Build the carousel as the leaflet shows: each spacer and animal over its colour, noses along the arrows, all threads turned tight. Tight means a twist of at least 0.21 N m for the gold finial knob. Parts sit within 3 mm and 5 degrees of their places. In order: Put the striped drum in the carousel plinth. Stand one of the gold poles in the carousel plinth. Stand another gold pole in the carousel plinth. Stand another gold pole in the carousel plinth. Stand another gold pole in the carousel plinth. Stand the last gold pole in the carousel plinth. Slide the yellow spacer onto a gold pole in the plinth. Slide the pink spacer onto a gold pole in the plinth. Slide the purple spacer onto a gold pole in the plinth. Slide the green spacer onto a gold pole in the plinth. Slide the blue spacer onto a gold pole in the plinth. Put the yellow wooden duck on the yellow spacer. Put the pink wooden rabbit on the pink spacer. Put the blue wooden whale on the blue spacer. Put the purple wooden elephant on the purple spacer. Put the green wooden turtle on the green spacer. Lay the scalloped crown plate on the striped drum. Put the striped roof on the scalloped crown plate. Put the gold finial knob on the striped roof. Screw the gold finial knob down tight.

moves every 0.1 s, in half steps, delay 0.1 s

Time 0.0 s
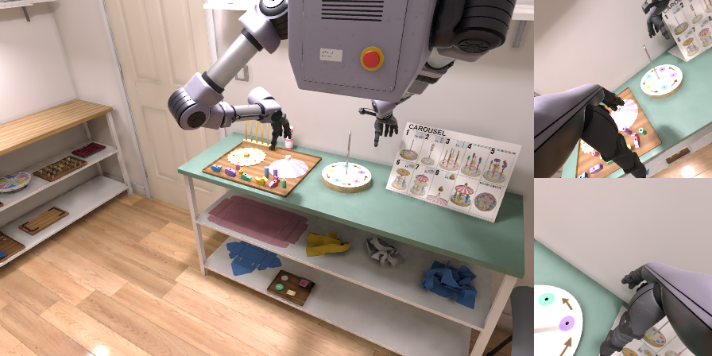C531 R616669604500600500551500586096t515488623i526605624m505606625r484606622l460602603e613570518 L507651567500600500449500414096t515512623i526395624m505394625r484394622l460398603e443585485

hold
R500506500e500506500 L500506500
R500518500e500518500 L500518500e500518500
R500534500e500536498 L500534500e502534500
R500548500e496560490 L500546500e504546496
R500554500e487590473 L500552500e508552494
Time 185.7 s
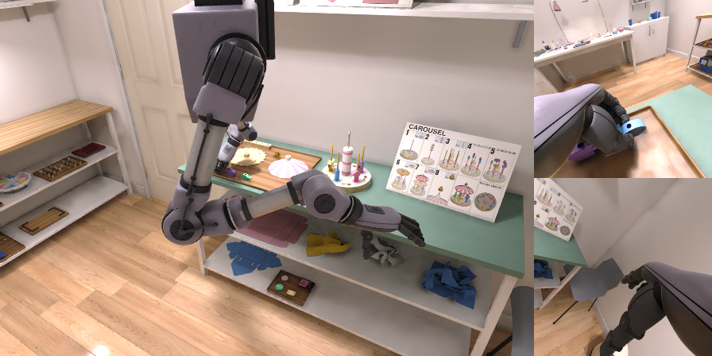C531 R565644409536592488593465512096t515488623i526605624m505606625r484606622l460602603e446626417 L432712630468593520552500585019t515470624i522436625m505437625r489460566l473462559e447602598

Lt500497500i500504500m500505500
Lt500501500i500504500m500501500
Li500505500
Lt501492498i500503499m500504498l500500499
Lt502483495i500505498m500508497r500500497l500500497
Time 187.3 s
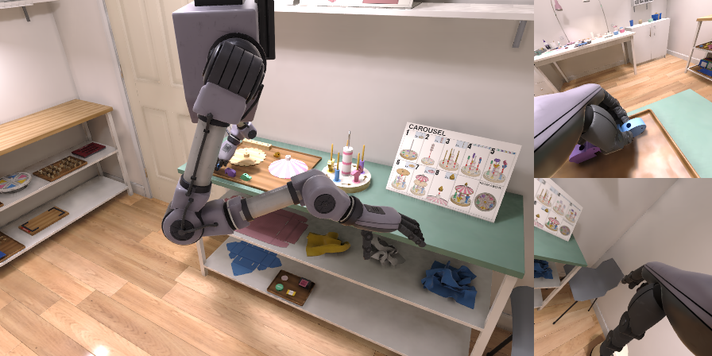C531 R565644409536592488593465512096t515488623i526605624m505606625r484606622l460602603e446626416 L431709630466592521551500586011t515467624i522440625m505442625r488459557l473462553e445598601

L450460502529484535500
L448454504535482537500
L454450508541482538500t501481493r500499499l500499499
L460450506545484536500
L470456505549486530500
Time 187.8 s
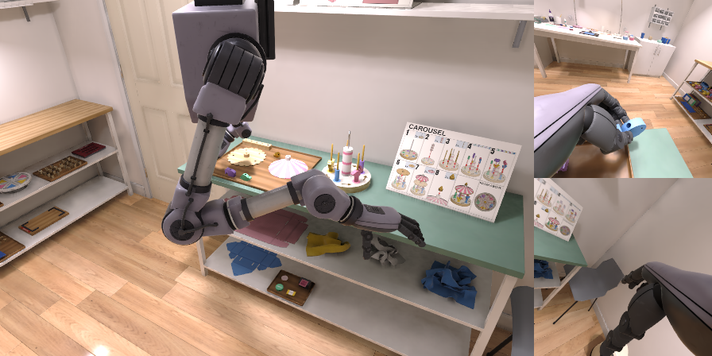C531 R565644409536592488593465512096t515488623i526605624m505606625r484606622l460602603e446626417 L418696632436568536540488591011t515467624i522440625m505442625r488458556l472460552e440594601

L478458505551486526500
L490464504553486520500
L502472502555486514500
L512482500558488508500
L522490499556488502500
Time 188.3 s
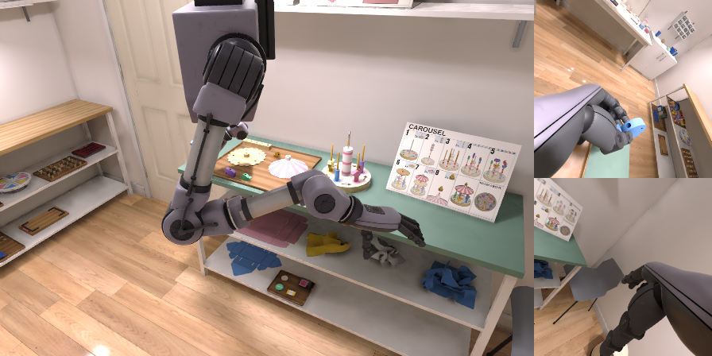C531 R565644409536592488593465512096t515488623i526605624m505606625r484606622l460602603e446626417 L413684633419530550534454582011t515467624i522441625m505442625r488457555l472460551e436591600

L534498495556486494500
L542504494557486488500
L550512492553486484500
L559518488551484478500
L569524487549482472500
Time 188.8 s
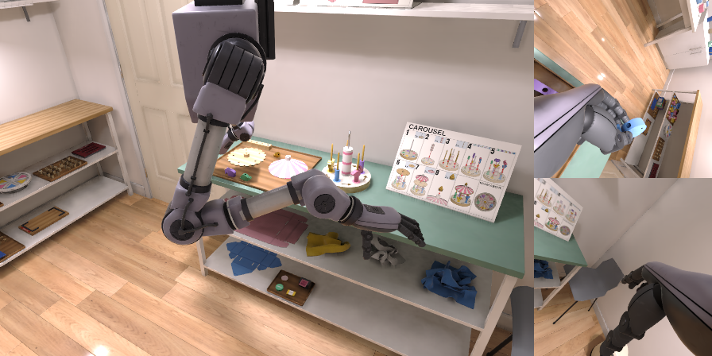C531 R565644409536592488593465512096t515488623i526605624m505606625r484606622l460602603e446626417 L422683632413508549521416551011t515467624i522441625m505442625r488457555l472460551e436592599

L575528487545482468500
L583530485542480464500
L589528484540480460500
L593526482534478459500
L597526480530476457500
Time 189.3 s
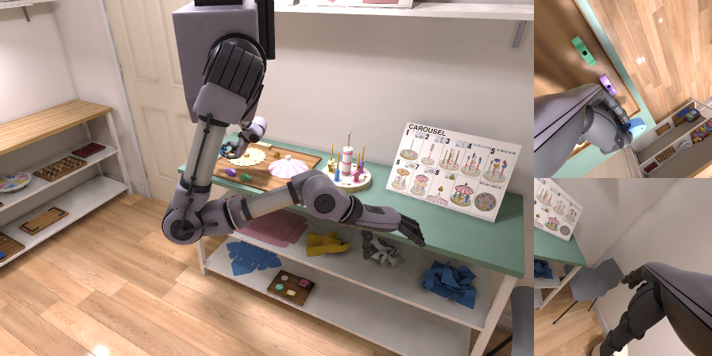C531 R565644409536592488593465512096t515488623i526605624m505606625r484606622l460602603e446626417 L443690628409518537486402512011t515467624i522441625m505442625r488457555l472460551e437596598

L605524480526474453500
L607520478522474453500
L611516476520474453500
L617512475516472451500
L615504475512472452500
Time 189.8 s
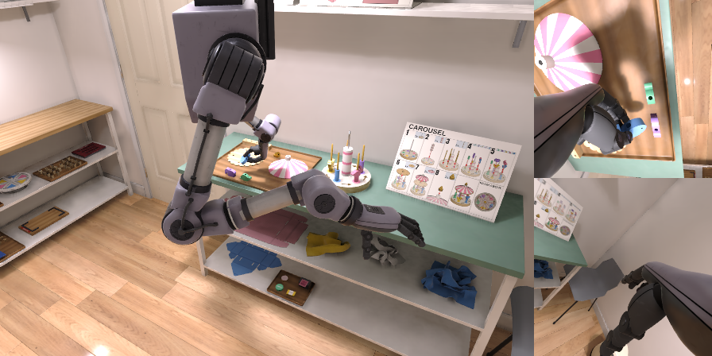C531 R565644409536592488593465512096t515488623i526605624m505606625r484606622l460602603e446626417 L473698622416549522447417480011t515467624i522441625m505442625r488457555l472460551e441600597

L615498475508474452500
L613492473504474452500
L617484471502474452500
L615478473500474454500
L611474470496476456500
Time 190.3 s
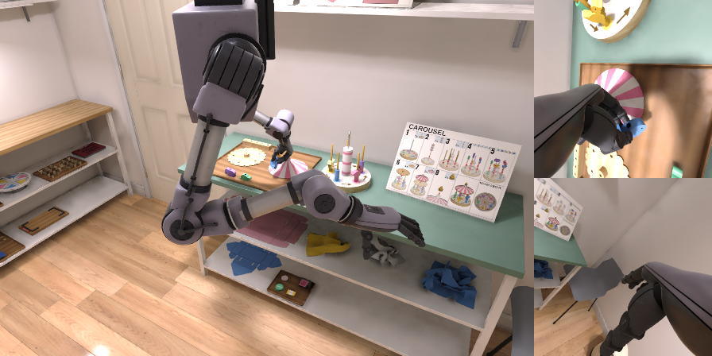C531 R565644409536592488593465512096t515488623i526605624m505606625r484606622l460602603e446626417 L506697614441580508425449458011t515467624i522441625m505442625r488457555l472460551e445604596

L607468470494476456500
L609460468492476454500
L603456468490478456500
L601450468486480457500
L597444466484480457500
